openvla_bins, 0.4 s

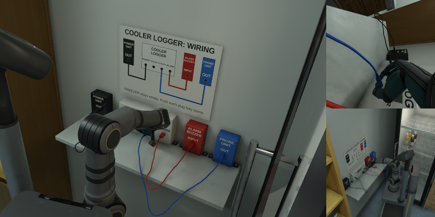R -71 105 1195, 20 48 85, -88 -30 38, 2, tips 14 28 91, 15 47 93, 6 38 53. Base. Camera 746, 7 -86 -51

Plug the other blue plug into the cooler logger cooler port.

129 127 130 124 126 130 0 128 128 128 128 128 128 128 128 128 128 128 128
